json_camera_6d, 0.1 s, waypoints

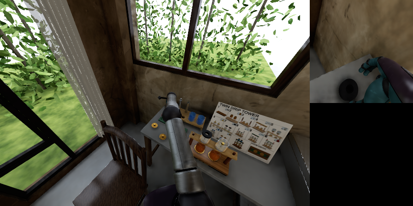R 134 36 1084, 0 78 62, 7 -62 78, 68, tips 15 5 124, 24 88 125, 7 88 125, -10 40 66, -21 39 59. Base. Camera 1529, 0 -79 -62
{"arm": {"position": [0.134, 0.036, 1.084], "rotation": [-0.997, -0.046, 0.057, 0.073, -0.620, 0.782], "gripper": 0.068, "thumb": [0.015, 0.005, 0.124], "index": [0.024, 0.088, 0.125], "middle": [0.007, 0.088, 0.125], "ring": [-0.010, 0.040, 0.066], "little": [-0.021, 0.039, 0.059]}, "base": [0.000, 0.000, 0.000]}

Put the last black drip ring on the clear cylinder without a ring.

{"arm": {"position": [0.131, 0.069, 1.111], "rotation": [-0.997, -0.047, 0.056, 0.073, -0.621, 0.781], "gripper": 0.069, "thumb": [0.015, 0.005, 0.124], "index": [0.024, 0.088, 0.125], "middle": [0.007, 0.088, 0.125], "ring": [-0.010, 0.040, 0.066], "little": [-0.021, 0.039, 0.059]}, "base": [0.000, 0.000, 0.000]}
